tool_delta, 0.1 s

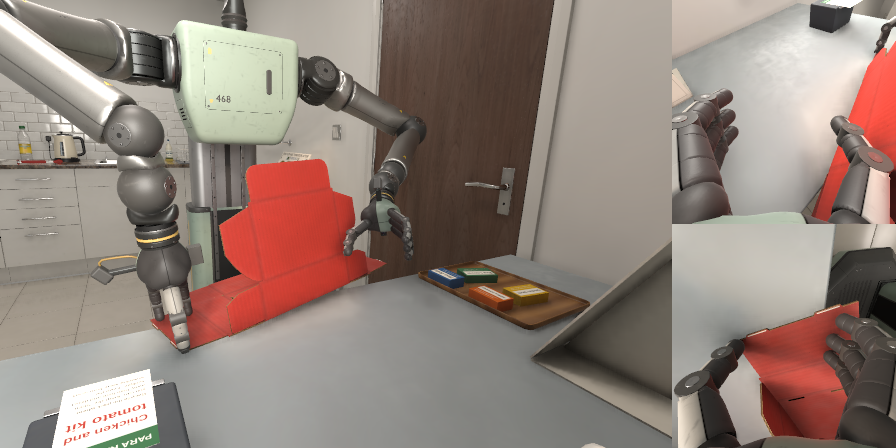R -253 307 545, 9 99 8, -51 -3 86, 90, tips 0 -54 145, 23 61 144, 0 54 146, -23 53 147. L 92 213 719, -15 44 -89, -95 17 24, 105, tips 0 62 145, 23 -61 146, 0 -61 146, -23 -60 147. Base. Camera 1146, 1 22 97, 100 -3 0

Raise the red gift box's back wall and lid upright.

R501503514503498501501t500499500i500494502m500499500r500500500 L492544477500500500501t500500500i500500500m500500500r500500500 B500500500
